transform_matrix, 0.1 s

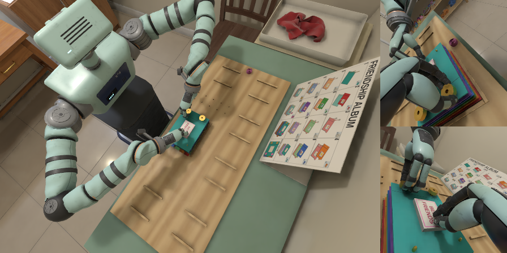R 510 -24 866, 0 48 -88, 62 69 38, 0, tips 12 35 104, 19 42 105, 3 40 104. L 473 77 860, 0 1 -100, -11 99 1, 19, tips 14 -24 104, 18 -55 105, 4 -55 105. Base. Camera 739 -164 1551, -29 24 -93, 84 53 -13
right matrix: -0.784 0.621 0.003 0.510 0.546 0.687 0.480 -0.024 0.296 0.378 -0.877 0.866; gripper: 0.000; thumb: 0.012 0.035 0.104; index: 0.019 0.042 0.105; middle: 0.003 0.040 0.104
left matrix: -0.994 -0.107 0.002 0.473 -0.107 0.994 0.015 0.077 -0.003 0.014 -1.000 0.860; gripper: 0.019; thumb: 0.014 -0.024 0.104; index: 0.018 -0.055 0.105; middle: 0.004 -0.055 0.105
base: 0.000 0.000 0.000

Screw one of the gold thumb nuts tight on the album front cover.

right matrix: -0.783 0.623 -0.001 0.511 0.546 0.688 0.478 -0.024 0.299 0.373 -0.878 0.864; thumb: 0.012 0.038 0.102; index: 0.018 0.039 0.104; middle: 0.003 0.040 0.105
left matrix: -0.934 0.356 0.001 0.474 0.356 0.934 0.006 0.077 0.001 0.006 -1.000 0.861; gripper: 0.003; thumb: 0.014 -0.037 0.099; index: 0.018 -0.046 0.102; middle: 0.004 -0.049 0.102
